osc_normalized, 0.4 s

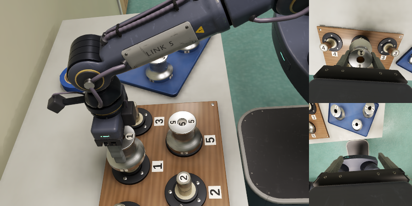R 331 -82 335, 0 0 -100, 0 -100 0, 110. L 585 380 106, 0 0 -100, 0 -100 0, 64. Camera 431 733 636, 13 -65 -75, -99 -4 -13

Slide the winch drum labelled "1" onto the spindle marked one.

[0.000, 0.000, 0.000, 0.000, 0.000, 0.000, -1.00, 0.002, -0.002, -0.244, 0.000, 0.000, 0.000, 0.02]
